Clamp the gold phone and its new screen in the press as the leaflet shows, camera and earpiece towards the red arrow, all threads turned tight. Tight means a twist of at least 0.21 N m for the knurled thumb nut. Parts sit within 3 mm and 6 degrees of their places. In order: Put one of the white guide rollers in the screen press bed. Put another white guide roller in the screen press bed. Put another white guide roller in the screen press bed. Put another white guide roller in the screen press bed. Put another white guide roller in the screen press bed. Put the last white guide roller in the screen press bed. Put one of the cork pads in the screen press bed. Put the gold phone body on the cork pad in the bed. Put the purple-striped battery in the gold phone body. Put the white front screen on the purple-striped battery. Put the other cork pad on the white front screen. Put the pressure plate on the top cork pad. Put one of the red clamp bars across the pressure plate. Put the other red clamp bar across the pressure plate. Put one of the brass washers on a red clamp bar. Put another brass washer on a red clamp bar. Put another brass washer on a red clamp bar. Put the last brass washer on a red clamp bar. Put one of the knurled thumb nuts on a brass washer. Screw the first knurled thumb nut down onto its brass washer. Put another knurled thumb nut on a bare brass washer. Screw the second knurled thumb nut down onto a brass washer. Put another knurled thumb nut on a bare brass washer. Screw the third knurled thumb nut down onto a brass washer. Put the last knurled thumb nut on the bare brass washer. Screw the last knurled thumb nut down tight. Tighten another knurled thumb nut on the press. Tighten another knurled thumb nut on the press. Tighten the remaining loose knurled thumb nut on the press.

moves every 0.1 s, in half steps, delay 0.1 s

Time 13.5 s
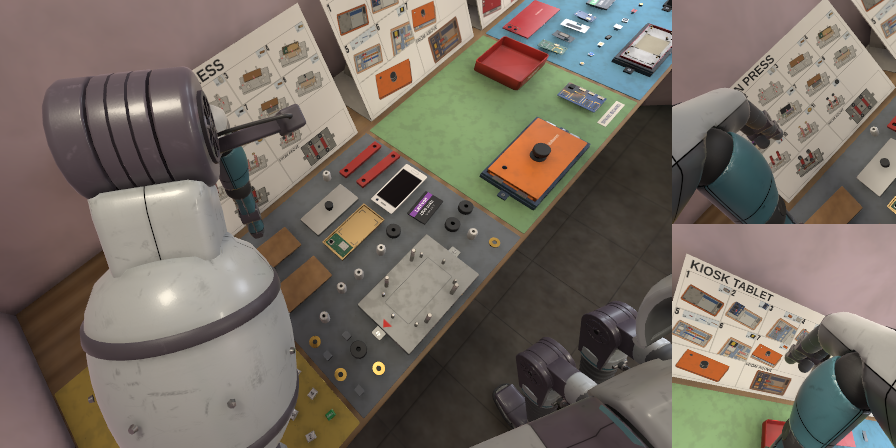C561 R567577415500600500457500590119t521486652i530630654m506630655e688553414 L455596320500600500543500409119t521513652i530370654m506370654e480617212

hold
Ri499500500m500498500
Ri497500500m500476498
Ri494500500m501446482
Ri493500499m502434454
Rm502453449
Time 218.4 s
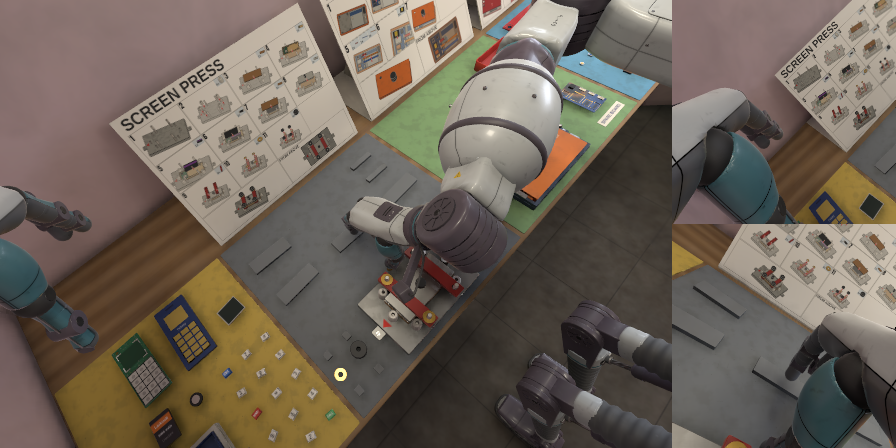C561 R500652322493599508432490572050t521510653i521605654m509554593e585591395 L421580283500600500543500410119t521514652i530370654m506370654e497554172

R494508506
R494508506
R493506507t499500500
R493506507
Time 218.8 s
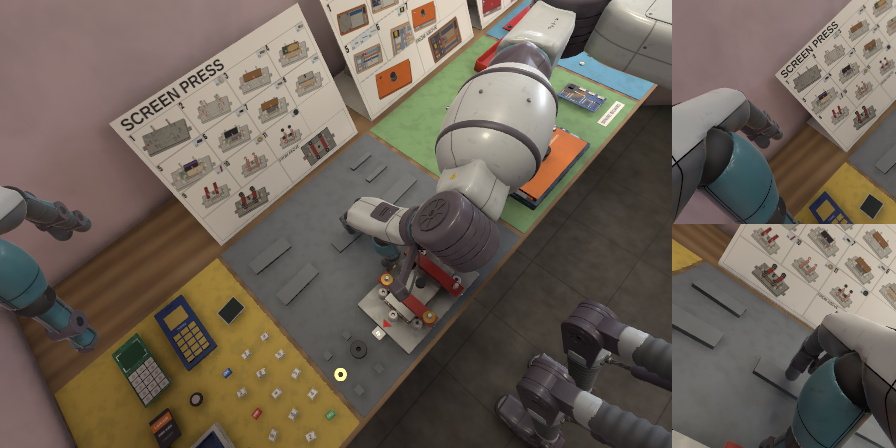C561 R499654323493599508432489572049t522510653i521605654m509554593e585592395 L421580283500600500543500410119t521514652i530370654m506370654e497554172

R493504507
R493504507
hold
hold
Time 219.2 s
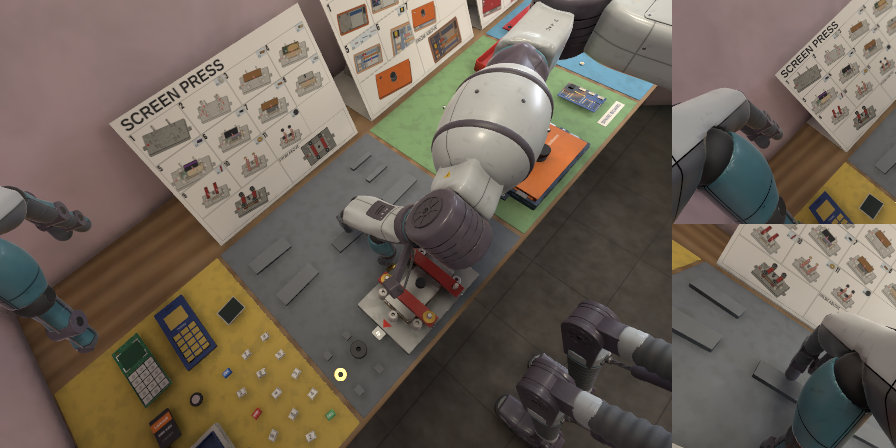C561 R497655325493599508432489572049t521510653i521605654m509554593e585592395 L421580283500600500543500410119t521514652i530370654m506370654e497554172

R500500502
hold
R500496500t500501499i500497497
R500474498t501505494i501494491e498478498
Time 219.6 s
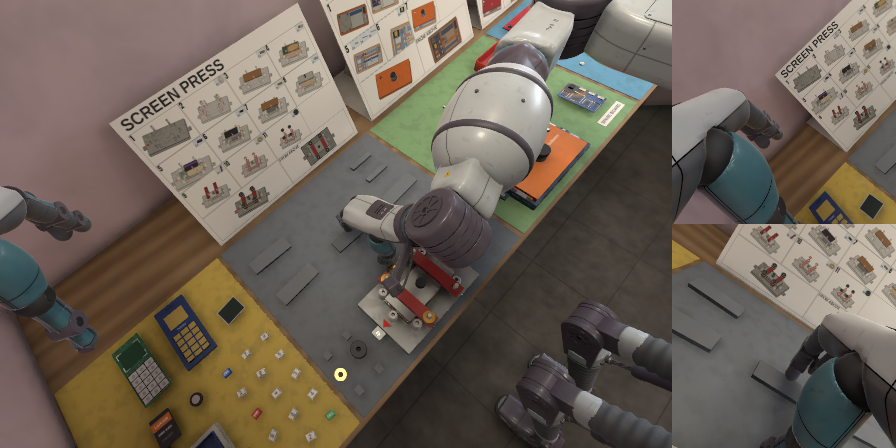C561 R497654325493599508432489572048t521511653i521604654m509554593e585593395 L421580283500600500543500410119t521514652i530370654m506370654e497554172

R500452498t502510486i502491486e502466504
R504442498498496498500t503511482i503491485e506466506
R506448498494492498500t502508486i502491490e515476513
R506466498488484499500t501507493i502491495
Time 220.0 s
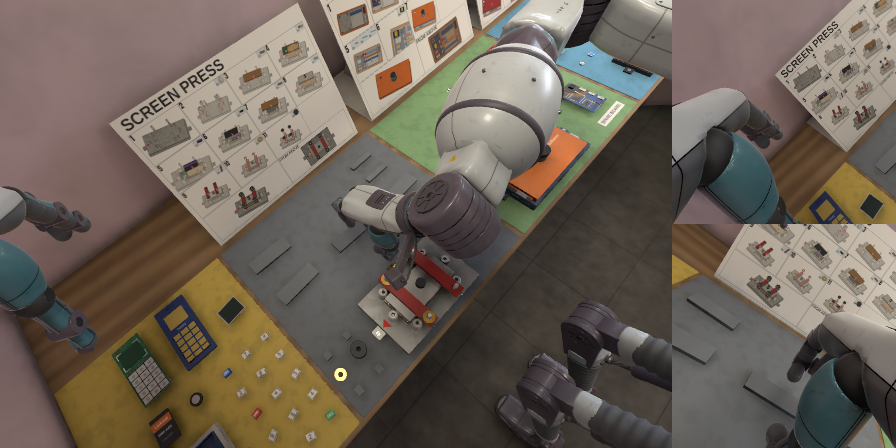C561 R498644324493600506430491570029t524524635i525591636m509554593e587586397 L421580283500600500543500410119t521514652i530370654m506370654e497554172

R504486500482476497500t499508498i501491499
R504498502480472498500t500509500i501495500
R504500504478470500500i500496500
R504500502478470500500t500498500i500499500
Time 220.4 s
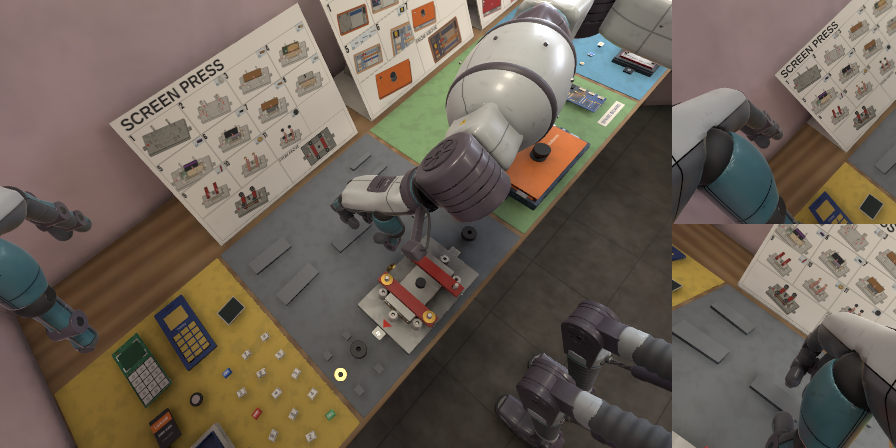C561 R499642323495600494419499559017t524532633i526583635m509554593e593588402 L421580283500600500543500410119t521514652i530370654m506370654e497554172

R504500500476470498500t500498499i500497499m500500497e549528536
R504500498476470498500t500498500i500499500m499500500
R504502498476470500500t500503500
R504502500476470500500t500501500i500499500m500500501
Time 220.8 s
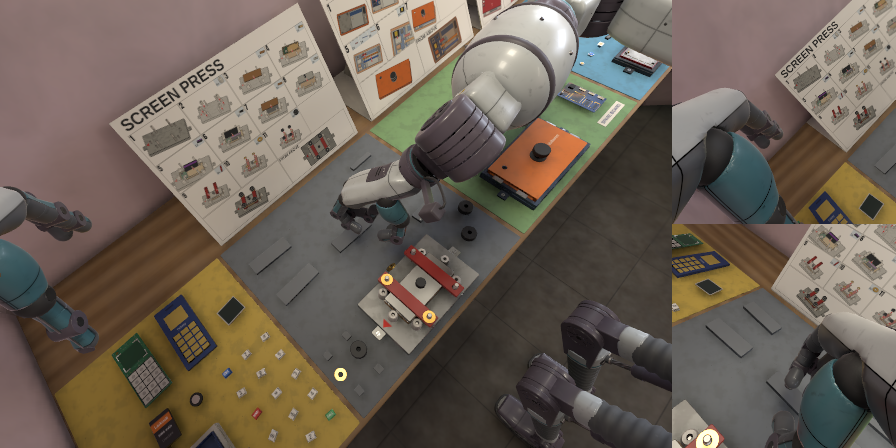C561 R500642322499598478408508539016t524531633i526581635m508554592e602594409 L421580283500600500543500410119t521514652i530370654m506370654e497554172

R504502500476470498500t500503499i500497499m500500497
R504504500476470498500t500502500i500501500m500500501
R504504498478470500500m500500501
R504504498478470500500e523534508
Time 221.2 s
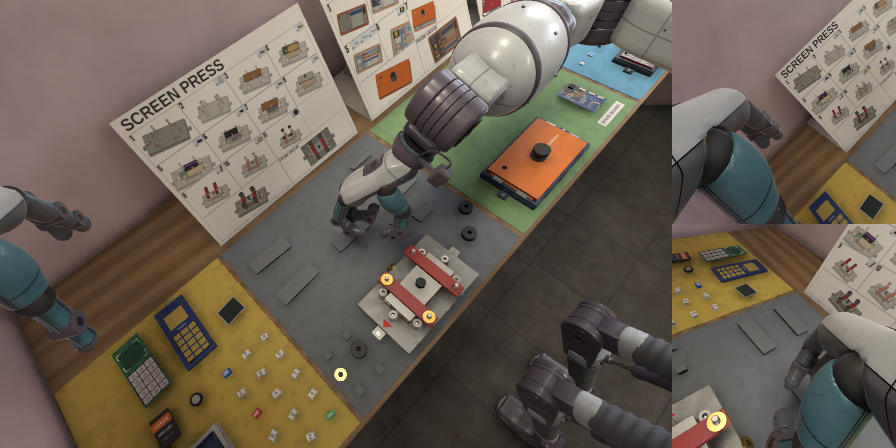C561 R501642321507593463402514516013t524534633i526580635m508554592e610602413 L421580283500600500543500410119t521514652i530370654m506370654e497554172

R502504498476470498500
R502504500476470498500
R502508498476470498500
R502506498478470498500
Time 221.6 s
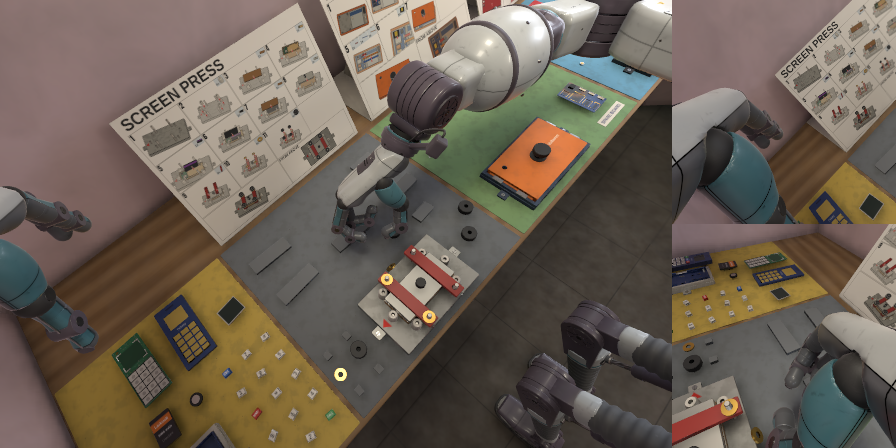C561 R502642320517586452401515492013t524535633i526582635m508554593e613609414 L421580283500600500543500410119t521514652i530370654m506370654e497554172

R502506498478470498500
R502506498478472498500
R500508496478472498500
R502510494478470498500e482542475
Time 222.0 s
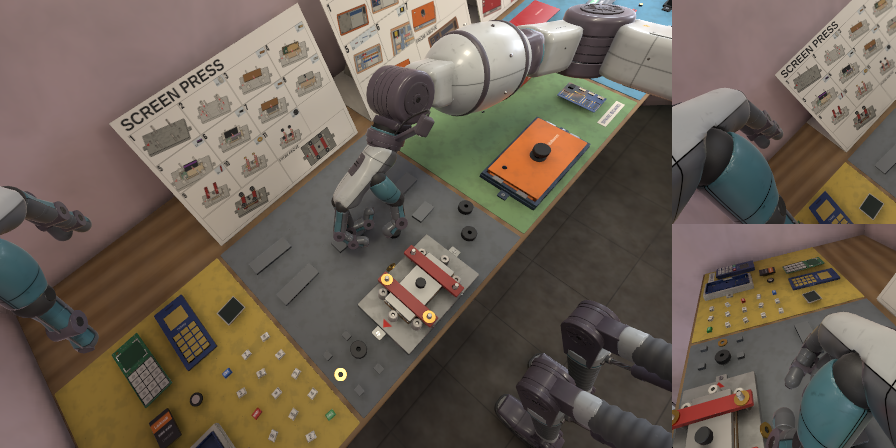C561 R503643319531576443407513466013t524535633i526582635m508554593e611622410 L421580283500600500543500410119t521514652i530370654m506370654e497554172

R503512492478470498500
R507520489478470498500
R509528487478470498500
R509534489480470498500
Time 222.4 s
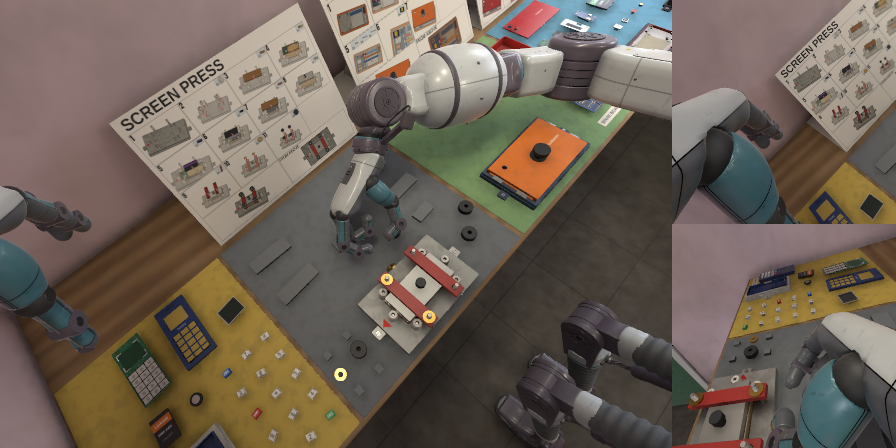C561 R505646317543568440415507447013t524535633i526582635m508554593e608629405 L421580283500600500543500410119t521514652i530370654m506370654e497554172

R505532490480472498500
R503526492484478497500
R504518494490486497500
R502510498496492498500
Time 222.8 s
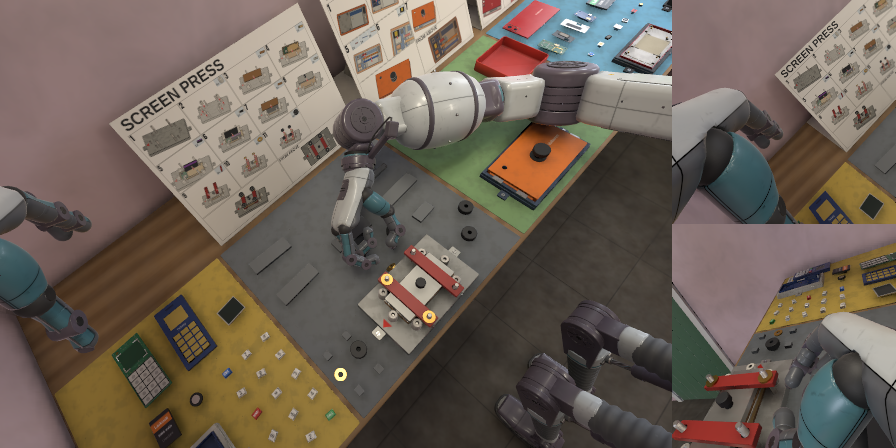C561 R507652316554560441426500433013t524535633i526582635m508554593e603638397 L421580283500600500543500410119t521514652i530370654m506370654e497554172

hold
R500500500
hold
R500502498
R502514496502500500500
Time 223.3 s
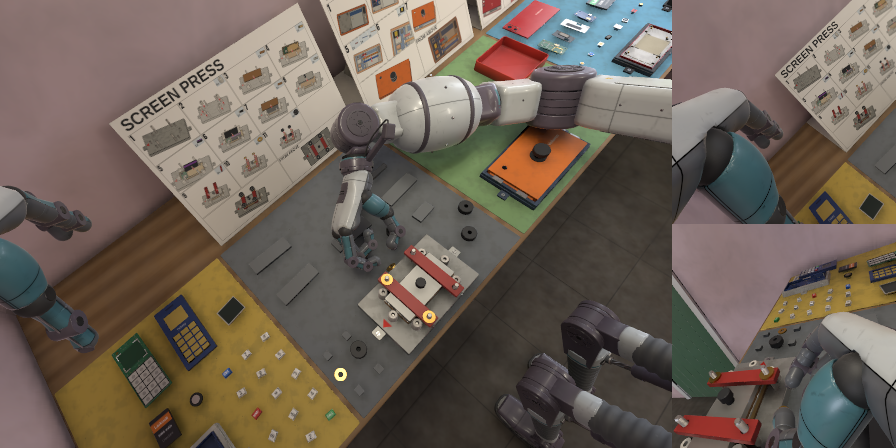C561 R507652315556559441428500431013t524535633i526582635m508554593e602640396 L421580283500600500543500410119t521514652i530370654m506370654e497554172

R506524494504498498500e500500500
R507528489
R509524489
R511520489
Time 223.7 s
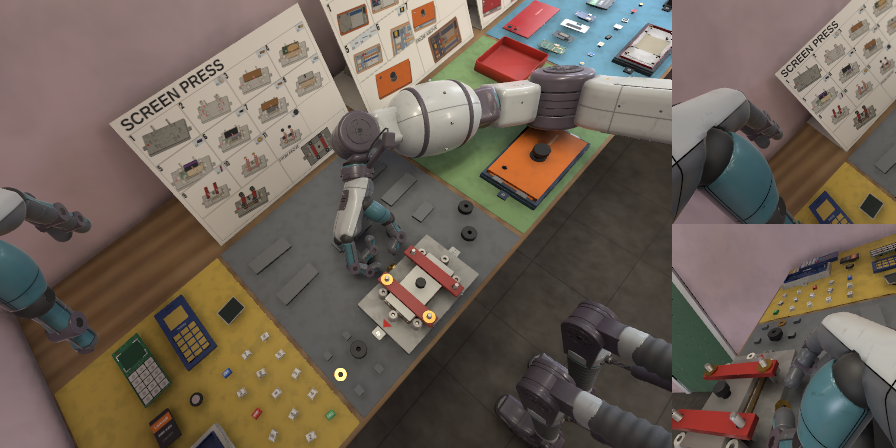C561 R508656314557559443428502430013t524535633i526582635m508554593e602640396 L421580283500600500543500410119t521514652i530370654m506370654e497554172

R515524489
R502498502500500500500
hold
hold
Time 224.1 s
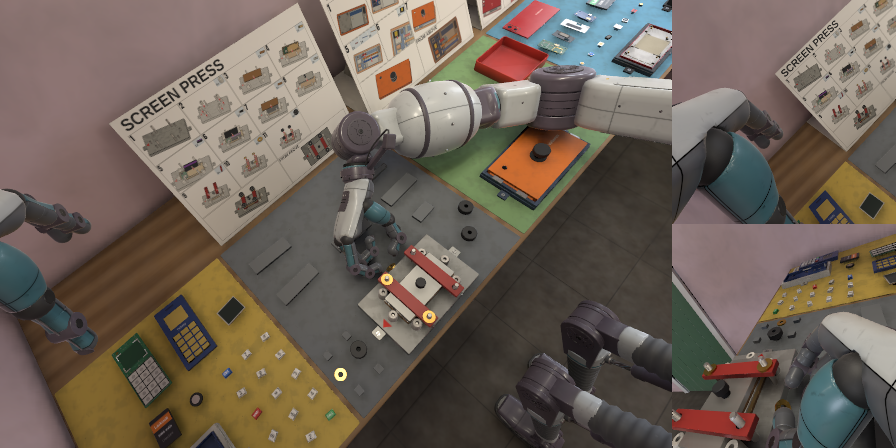C561 R508656314557560444428502430013t524535633i526582635m508554593e602640396 L421581282500600500543500410119t521514652i530370654m506370654e497554172

hold
hold
R502500502e500492504
Re499484508
Re499476512
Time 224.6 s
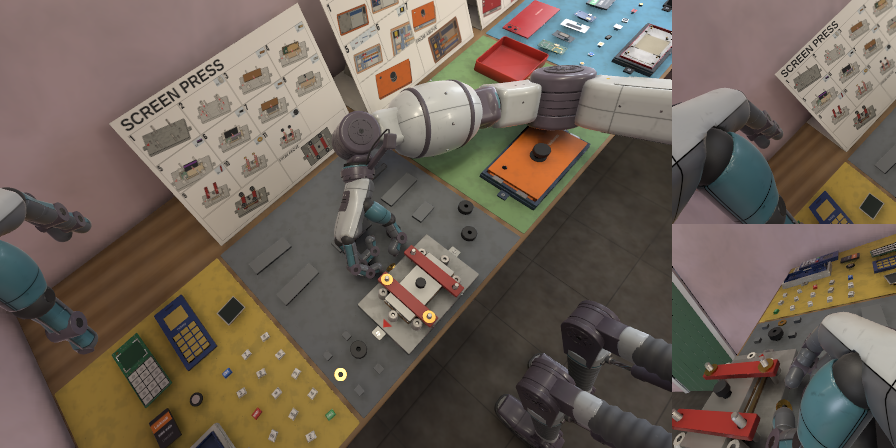C561 R508657314557560443428502430013t524535633i526582635m508554593e602639396 L421580283500600500543500410119t521514652i530370654m506370654e497554172

hold
hold
hold
R500500500
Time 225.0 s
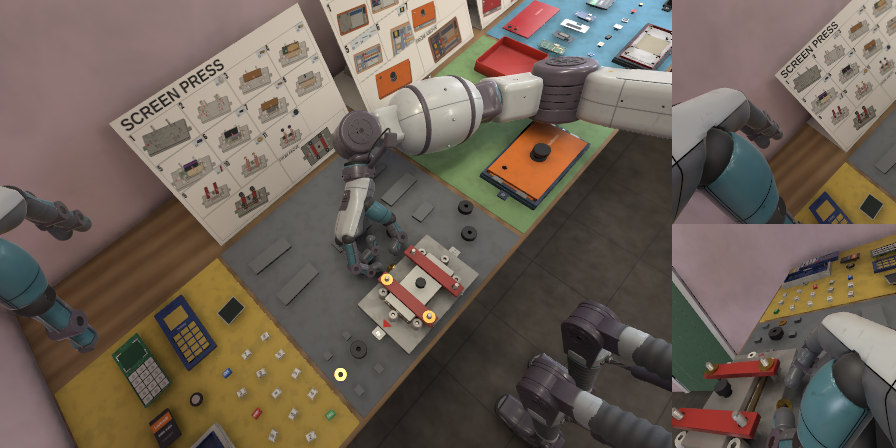C561 R508656314557560443428502430013t524535633i526582635m508554593e602636398 L421580283500600500543500410119t521514652i530370654m506370654e497554172

hold
Re498490504
Re497464516
Re496440524 L500500500
Re494432525
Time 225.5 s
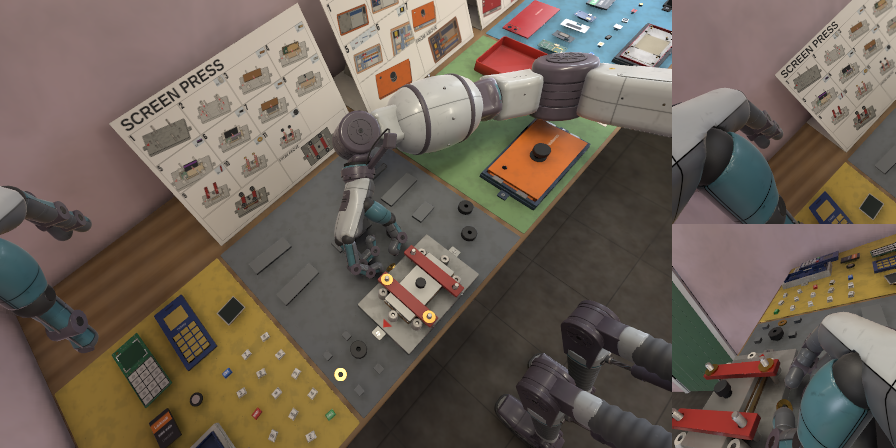C561 R508656314557560443428502430013t524535633i526582635m508554593e602633399 L421580283500600500543500410119t521514652i530370654m506370654e497554172

Re492430521
Re489430517
Re491430515
Re491432511
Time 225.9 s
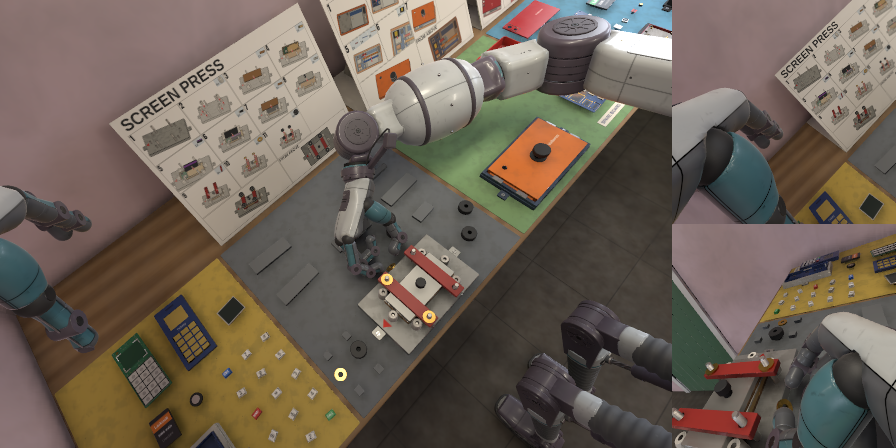C561 R508656314557560444428502430013t524535633i526582635m508554593e600619403 L421580283500600500543500410119t521514652i530370654m506370654e497554172

Re486432505
Re486432501
Re486432499
Re484442495
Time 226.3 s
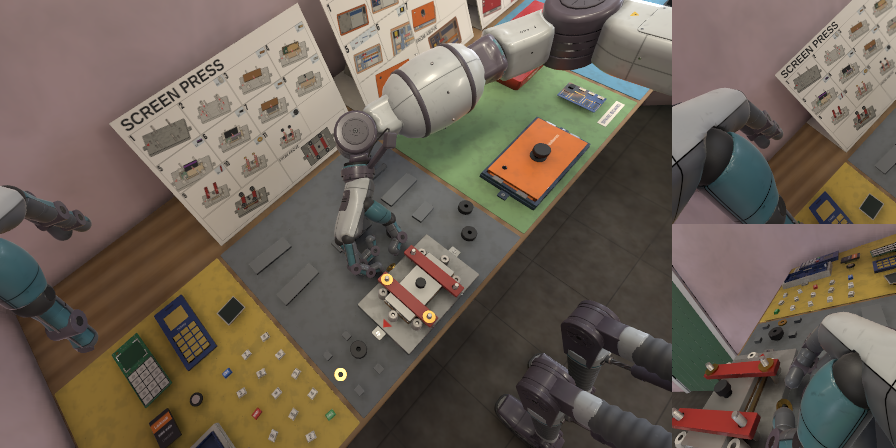C561 R508656314557560443428502430013t524535633i526582635m508554593e597604405 L421580283500600500543500410119t521514652i530370654m506370654e497554172

hold
hold
R502502502
hold
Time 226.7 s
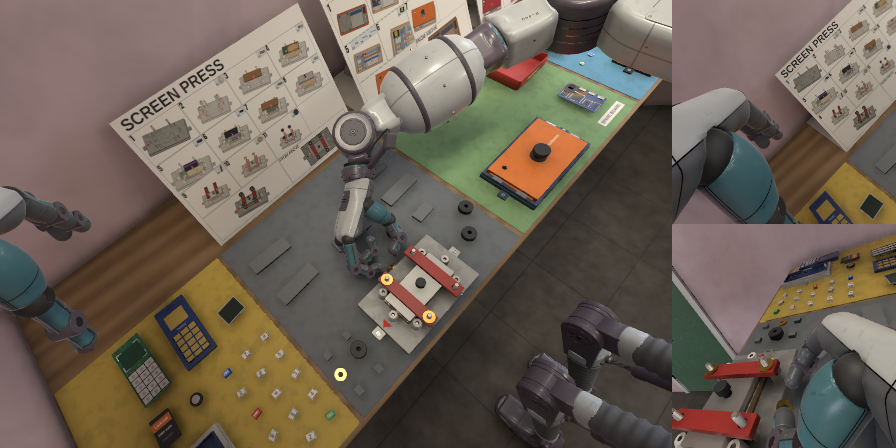C561 R508656314557560443428502430013t524535633i526582635m508554593e596597404 L421580283500600500543500410119t521514652i530370654m506370654e497554172

hold
R502504496
R506512494e504518502
R507516491498500500500e506530502
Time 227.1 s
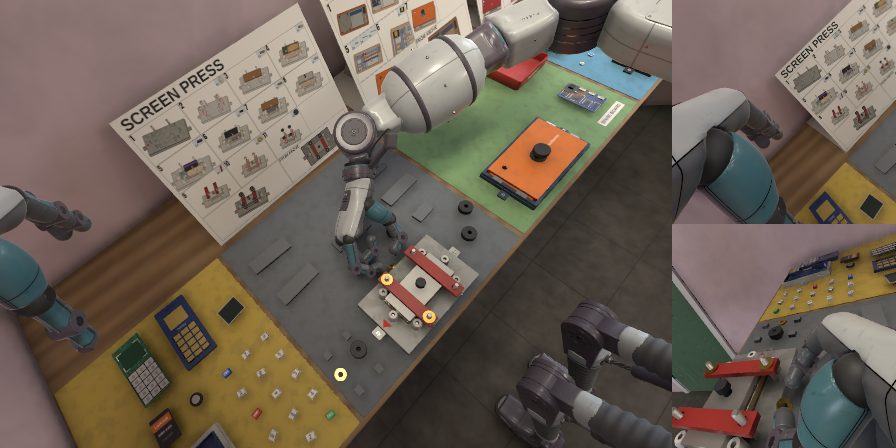C561 R508657314557560443428502430013t524535633i526582635m508554593e596597404 L421580283500600500543500410119t521514652i530370654m506370654e497554172

R507514491e506530502
R504510496
R502504498
hold
